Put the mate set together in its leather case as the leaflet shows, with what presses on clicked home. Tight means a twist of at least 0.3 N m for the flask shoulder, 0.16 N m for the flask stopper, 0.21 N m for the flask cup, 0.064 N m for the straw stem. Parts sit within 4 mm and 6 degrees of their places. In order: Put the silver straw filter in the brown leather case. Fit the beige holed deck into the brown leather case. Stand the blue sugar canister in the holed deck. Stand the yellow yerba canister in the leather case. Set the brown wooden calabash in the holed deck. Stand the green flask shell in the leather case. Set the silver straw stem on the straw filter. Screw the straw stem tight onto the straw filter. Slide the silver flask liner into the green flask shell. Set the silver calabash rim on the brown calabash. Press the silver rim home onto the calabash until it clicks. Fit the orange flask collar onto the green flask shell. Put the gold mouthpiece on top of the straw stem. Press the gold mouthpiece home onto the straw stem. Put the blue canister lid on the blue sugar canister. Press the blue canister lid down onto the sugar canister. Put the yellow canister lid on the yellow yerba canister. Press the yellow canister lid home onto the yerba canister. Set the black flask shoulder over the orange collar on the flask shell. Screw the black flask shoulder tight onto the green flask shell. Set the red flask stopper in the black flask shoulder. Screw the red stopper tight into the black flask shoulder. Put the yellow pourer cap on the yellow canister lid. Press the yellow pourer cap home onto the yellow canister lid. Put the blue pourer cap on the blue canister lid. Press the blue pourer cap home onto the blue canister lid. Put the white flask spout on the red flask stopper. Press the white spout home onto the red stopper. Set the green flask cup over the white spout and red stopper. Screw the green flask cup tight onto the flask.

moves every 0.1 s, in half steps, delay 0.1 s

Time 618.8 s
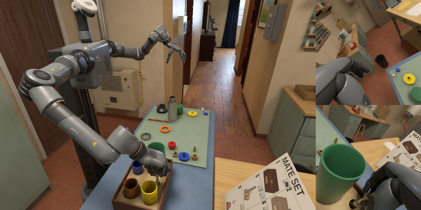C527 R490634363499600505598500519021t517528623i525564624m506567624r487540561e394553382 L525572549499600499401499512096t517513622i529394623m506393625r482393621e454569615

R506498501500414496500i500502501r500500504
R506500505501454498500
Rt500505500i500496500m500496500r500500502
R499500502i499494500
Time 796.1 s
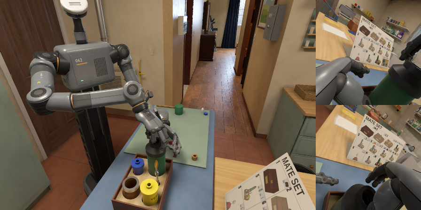C527 R490611383501600500569500428068t516504623i527588625m506590625r487540566e382569396 L499636401457535417411499546096t516513622i529396624m506393625r487460566e456618532

R504458511500498500500t500505500i500495500m500495500 L522446534514512489500
R510466526502494501500t500505500e512478499 L536436556530522476500
R522496549499486502500t500501500i500499500m500500499 L549434575540528470500
R530528569499478502500t501511500i500494500m500495499r500500499 L557438587545532468500
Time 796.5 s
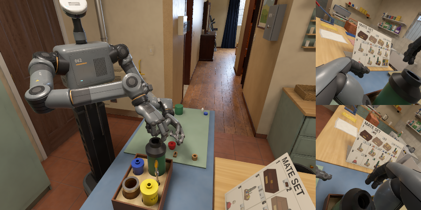C527 R492603387501600501572500430059t516509623i527584625m506585625r487540566e384566396 L505625411453552428417502556096t516513622i529396624m506393625r487460566e473610542

R534552579500474500500t500501500i500499500m500498500r500500501 L560440591547534464500
R535564582501472498500t501509500i500495500m500495500r500500499 L558440590545534463500
R534570584501472498500t500496500i500502500m500501500r500500501 L555442591541532459500
R534568586500472500500m500501500 L554442593537532453500
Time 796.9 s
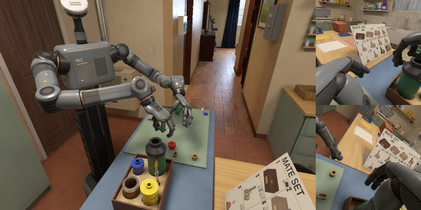C527 R499614403500600500583500444051t517514624i527581625m506582624r487540567e388570399 L517615429457580458431501572096t516513622i529396624m506393625r487460566e489593551

R534568586500472500500e533522535 L553446592533534451500
R533570581501474498500e532522536 L552452589530534452500
R529572571501478498500e529524537 L544470577528530458500
R524570555500482500500 L535490562525522465500
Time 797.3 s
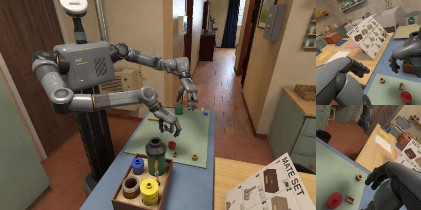C527 R507631423500600501593500464056t517511624i527583625m506583624r487540567e397577409 L531603453487599491454502589096t516513622i529396624m506393625r487460566e496572563

R514558533500490500500 L522510539515512481500
R505542513 L511520518505504494500
R501522503501500498500 L504514506
hold
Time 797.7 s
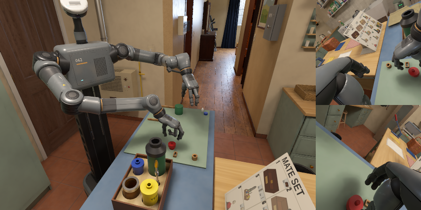C527 R510643430500600501596500470056t517511624i527583625m506583624r487540567e400581414 L535605460499600500462499592096t516513622i529396624m506393625r487460566e496570566

R498500499
hold
L500500500
hold
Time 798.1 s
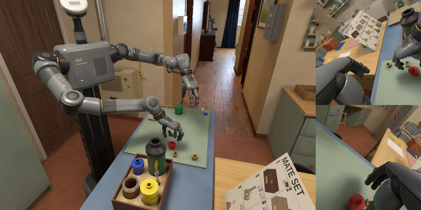C527 R510643429500600501596500470056t517511624i527583625m506583624r487540567e399581414 L535605460499600500462499592096t516513622i529396624m506393625r487460566e496570566

R500510500499500497500
R499526497498500495500
R499542497t500506500i500495500m500495500
R499550497498500499500
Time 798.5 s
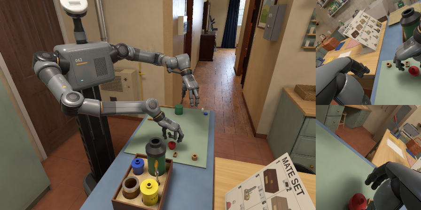C527 R510648429502600500595498470054t517512624i527582625m506582624r487540567e399584416 L535606460499600500462499592096t516513622i529396624m506393625r487460566e496570566

R500542500i500495500m500495500
R501524503t500504500i500495500m500495500
R500510500t500504500i500495500m500495500
Rt500504500i500495500m500495500
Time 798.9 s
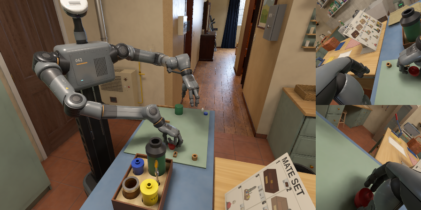C527 R510655429502600499596498470040t517518624i526575625m506575624r487540567e399586419 L535606460499600500462499592096t516513622i529396624m506393625r487460566e496570566

Rt500504500i500495500m500495500
Rt500499500i500499500m500495500
R500500500t500505499i500498499m500499499r500500499
Rt501515497i500494498m500496498r500500497
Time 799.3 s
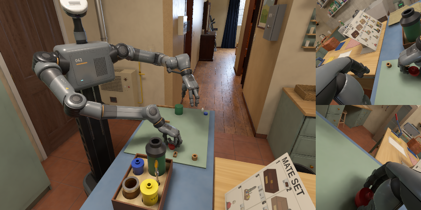C527 R510655429503600499596497471037t517518624i526572625m506571625r487540567e399586419 L535606460499600500462499592096t516513622i529396624m506393625r487460566e496570566

Rt502523495i499490498m500492497
R500488500t502523494i499488498m500490497r500500497
R500470500t502523495i499487498m500489497r500500497
R498448495i499487497r500500497e495476473
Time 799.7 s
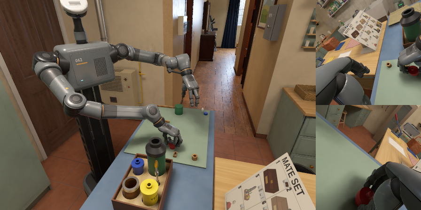C527 R511652429503600499596497471034t517521623i526572625m506572624r487540563e399585417 L535606460499600500462499592096t516513622i529396624m506393625r487460566e496570566

R493426486t502523494r500500497e491466463
R490412478500492500500r500500497e485462456 L497494497
R485410471500480500500e481454450 L495482491
R481410460500470500500t503523494r500501497 L487482476494496508500
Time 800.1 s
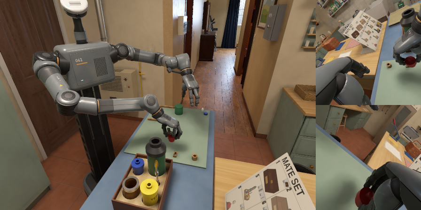C527 R508634425503600499597497477034t516521623i526571625m506571624r487540559e396577408 L535604460499600500462500592096t516513622i529396624m506393625r487460566e496570565

R477408448500462500500 L473492453485484524500
R473410439500458500500 L463514432476476538500
R470412431500456500500r500501499 L454534418470470546500
R468416426500454500500 L449546409470468548500
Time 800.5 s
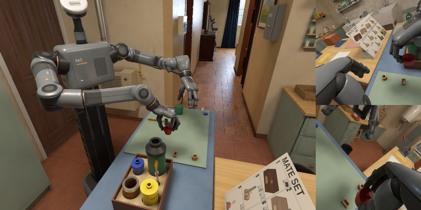C527 R502614412504600499600496508034t517521623i526571625m506571624r487542557e387564397 L526606445475595482447502585096t516513622i529396624m506393625r487460566e496579558

R466422421500450500500 L447552408468468547500
R462432415500446500500 L445556409464468545500
R459440411500442500500 L442558410458468540500
R463458417501442498500 L442558410454466534500
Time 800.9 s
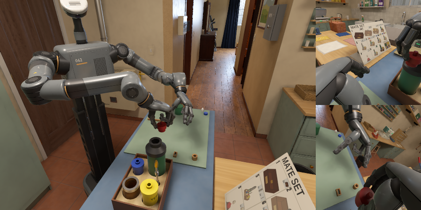C527 R494599394505600500588496547034t517521623i526571625m506571624r486542557e384556393 L513617423453573450427500569096t516513622i529396624m506393625r487460566e486598548

R468482430503450499500 L444560411454466534500
R478504451502466501500 L447562419455470530500
R488520473500484500500 L453566430462472526500
R493522490 L464562449471480520500
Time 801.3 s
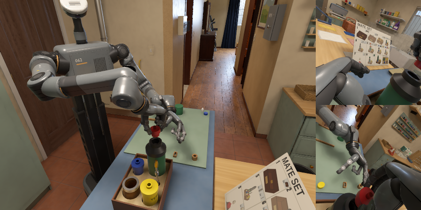C527 R489598382506600502573494569034t517521623i526571625m506571624r486542557e390555396 L502629404454540421413499550096t516513622i529396624m506393625r487460566e463615535

L479550473
R500502500499502502500 L493534492497496501500
L500516500
L502504501
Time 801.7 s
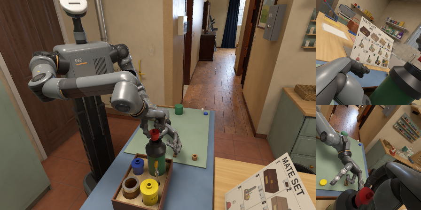C527 R489600382505600502573495568034t517521623i526571625m506571624r486542557e390555396 L499637400456534417411499546096t516513622i529396624m506393625r487460566e458618531

L500500500
hold
hold
hold
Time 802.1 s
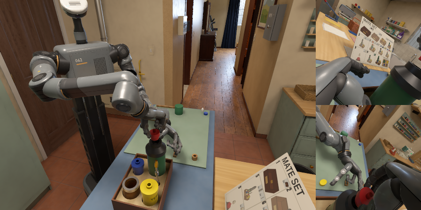C527 R489600382505600502573495568034t517521623i526571625m506571624r486542557e390555396 L499637400456534417411499546096t516513622i529396624m506393625r487460566e457618531

L500500500
hold
hold
R501510503501500503500 L486500478t500497501i500502501m500502500
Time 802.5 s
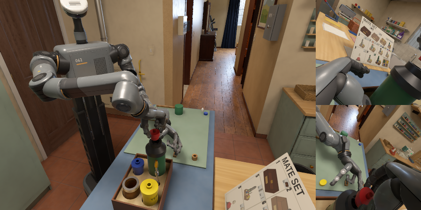C527 R489600382505600502573495568034t517521623i526571625m506571624r486542557e390555396 L499637400456534417411499546096t516513622i529396624m506393625r487460566e457618531

R505522504500500504500 L475500453500502500500t500495502i500504501m500505500
R505526504 L470500440i500504501
R502524501 L470500440t500496501i500503500m500504500
R500520500 L474498451t500494501i500501500m500501500
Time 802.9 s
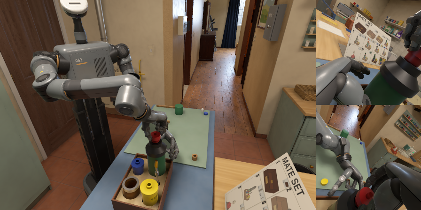C527 R490604383503600502573496568034t517521623i526571625m506571624r486542557e392556398 L494637390455534417412499547093t517508623i528400625m506398625r487460566e454618523

R500514500 L482498468t500482503i500506502m500507501r500500498
R499506502 L491498485t500497501i500501500m500502500r500500501
R499506502 Lt500489502i500506501m500506500r500500499
Lt501482501i499510501m500509500r500500497
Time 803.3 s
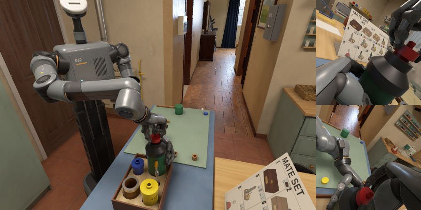C527 R490606383504600502573496568034t517521623i526571625m506571624r486542557e392557398 L490637384456534417412499547079t516499625i528404626m506403625r487460566e451617516

Lt501476501i499510501m500510500r500500497
R500504500501506503500t504522495r500501500 Lt501480500i500508500m500505500r500500497
R500502500500536504500t504520495i499489497m500491497e460498477 L501502498t501483500i500508500r500500497
R498500499498568505500t503519496i499490498 L501502498500498500500t501485500i500507500m500502500
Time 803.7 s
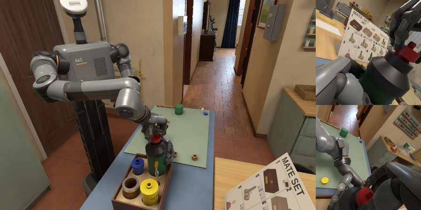C527 R490606383502600501581498559034t518521624i526571624m506571624r486543557e389557396 L490637384456534417412499547074t516497625i528405627m506408625r487460562e451617516

R495500502498582505500t502518496m500492498 L499502497t501487501i500506500m500501500r500500497
R495500502499584502500t502517496i499491498 Lt502487501i500504500
R498502505500584500500m500493498e457514487 Li500503500m500499500r500499497
R501502507500588500500e478536499 Li500503499
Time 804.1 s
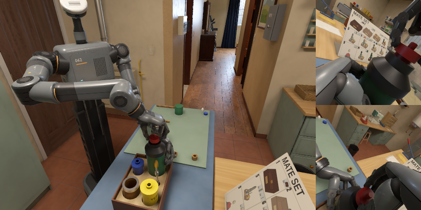C527 R489606383500600500600500500034t517521624i526572624m506571624r486543557e376557391 L490637384456534417411499546075t516499625i528406627m506409625r487459559e450617515

R502502505500592500500t502516497 Lm500500499
R502502505500598500500 Lt501486501m500501500r500499499
R503502503499606502500 Lt501486500m500503500
R505502504499612502500 Li500502500r500499499
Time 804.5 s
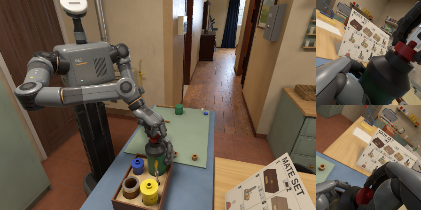C527 R489606384500600501574500433034t517521624i526572624m506572624r486543557e380563393 L490637384456534417411499546072t517497625i528408626m506407625r487458557e450617515

R505502504499614502500 Li500503500m500504500
R505502502499616502500t501510498i499494499m500495499e596496559 Lt500487500i500504500m500505500
R504502500499616502500t500502500i500499500m500499500 L503502499
R503500499499600502500t500499500i500501500m500501500 Lt500487500i500505500
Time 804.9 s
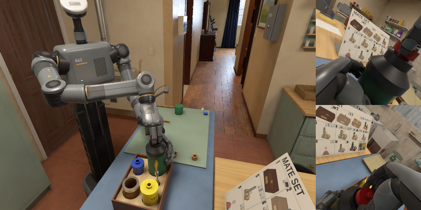C527 R491606383501600500496500400035t517520624i526572625m506572624r486543557e400564405 L490637384456534417411499546072t517496625i528407625m506407625r486457556e450617515

R500500500501556503500t500499500i500502500m500502500 L503502499m500506499
R498500499499518502500t500499500i500502500m500502500
R497500497500504500500t500498500i500502500m500502500 Lt499486500m500505500
R496500498500488500500t500494500i501507500m500506500r500499502 L498502499
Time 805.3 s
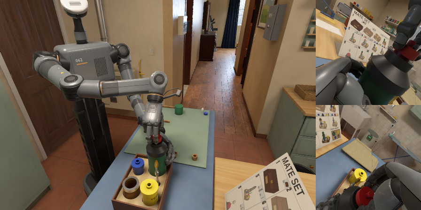C527 R491606383500600500471500404039t517518624i526575625m506574624r486543557e407563412 L491637384456534417411499546072t518496625i528408625m506408624r486457556e450617515

R500500504500446500500t500492500i501509500m500508500r500499505
R499500506500408500500i501506500r500499505e420506429
R497500503502394501500r500499505
R494502499502392501500r500499505 Lt498487500i500506501m500506500
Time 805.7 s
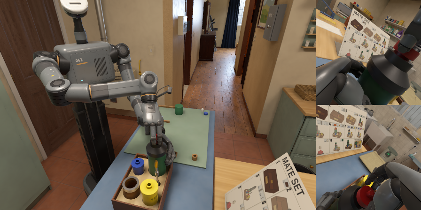C527 R490606384499600500529500404055t517511624i527583625m506582624r487542562e392564400 L490637384456534417411499546072t518495625i528407625m506407625r486457556e450617515

R496500500501392498500m500501500r500499504e414496452
R497500501501392498500
R498500499502394501500
R499500497502398501500t500503500i500497500m500497500e470476484
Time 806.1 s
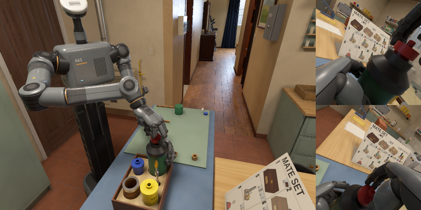C527 R489607384499600500589501455056t517510624i527583625m506583624r487541566e377562392 L490637384456534417411499546072t517495625i528407625m506407625r486457556e450617515

R501498494501406498500t500505500i500495500m500495500e492468490
R501498494503412499500i500495500m500495500
R502498495503412499500t500504500i500495500m500500501
R503498497501412498500t500504500i500501500m500501500
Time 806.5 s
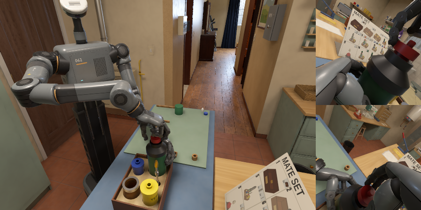C527 R489607383499600500597501523047t517515624i526578625m506579625r487541566e379558392 L490637384456534417411499546072t517495625i528407625m506407625r486457556e450617515

R503498499500418500500t500504500i500501500
R502498501500442500500t500504500
R502500501500464500500t500504500 Lt497488500i501506500
R501500498500472500500t500504500
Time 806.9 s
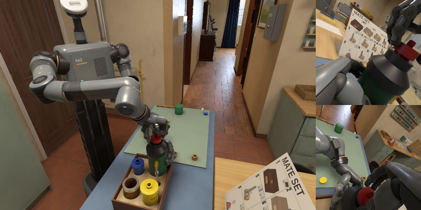C527 R490606383500600500577500564043t517520624i526579625m506580625r487541566e391557397 L490637384456534417411498546072t517495625i528407625m506407625r486457556e450617515

R501498498500474500500t500504500
R503500499500476500500t500504500
R503500499500476500500t500505500
R506492496498476499500t500503499i500498500m500498500
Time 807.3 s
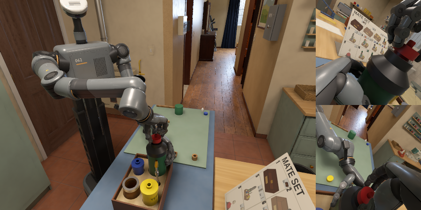C527 R490606382500600501563499578040t517523624i526579625m506580625r487541566e401554404 L490637384456534417411498546072t517495625i528407625m506407625r486457556e450617515

R502496501498476499500t500507498i500495500m500496499r500500498e569476566
R498506510499484502500t501513496i499493499m500493498r500500497e550486554 Li501506501
R497510512500494504500t501514496i499493499m500494499e526488529 Li501506501
Rt502515497i500494499m500494499r500500497e509492513 Lt498487500i501505501
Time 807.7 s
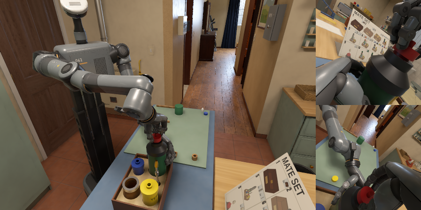C527 R490605383500600500553500585035t516525623i526576625m506577624r487541563e411550414 L491637385456534417411498546072t516496624i528408625m506407625r486457556e450617515

Rr500500497 Li501505500
Rt502514497 Li501505500
Rr500500497 Li501504500
Lt499486500i501504501
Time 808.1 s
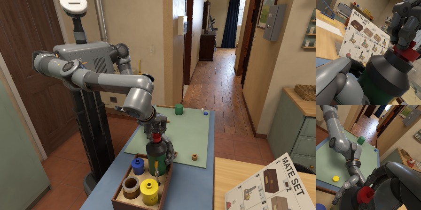C527 R490605383500600500553500585035t516525623i526576624m506577624r487541560e412549415 L490637384457534416411499546072t516496624i528408625m506408624r486457556e450617515

R508504497500510500500e471538467 Li501504501
R506506496500520500500r500501498 Li501505501
R501506494500524500500 Lt499487500i501506500
R498506495500524500500 Li501506500
